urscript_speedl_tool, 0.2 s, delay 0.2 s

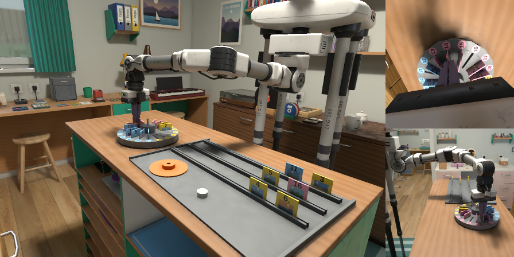R -230 264 1002, -1 100 0, 64 0 77, 2. Base. Camera 336, 1 29 96, 100 -2 0

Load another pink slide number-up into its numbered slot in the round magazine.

speedl(in_tool([0.001, -0.001, 0.025, 0.00, 0.00, 0.00]), a=5)
rq_move(255)
set_base([0.000, 0.000, 0.00])
